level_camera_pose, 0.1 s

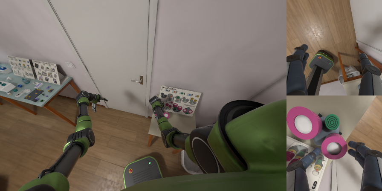R 164 920 504, -1 100 -2, -94 -1 -34, 71, tips 0 -44 145, 12 43 147, -12 43 146. L -418 802 506, -1 100 4, 63 -3 78, 126, tips 0 75 145, 12 -74 147, -12 -74 147. Base. Camera 1832, 0 79 62, 100 0 0
R541730376499600498406499466071t500500500i500500500m500500500 L395700377499600504563497578126t500500500i500500500m500500500 B500500500

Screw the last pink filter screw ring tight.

R541730376501600499447500415071
